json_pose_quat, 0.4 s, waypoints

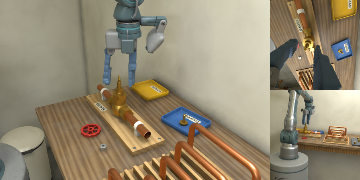R 486 -60 135, 0 0 -100, 85 -52 0, 53. Camera 164 -662 458, 44 77 -46, 87 -49 0
{"arm": {"position": [0.486, -0.060, 0.135], "rotation": [0.001, -0.872, -0.490, 0.002], "gripper": 0.053}}

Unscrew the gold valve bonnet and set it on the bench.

{"arm": {"position": [0.482, -0.057, 0.089], "rotation": [-0.002, -0.870, -0.493, -0.001]}}
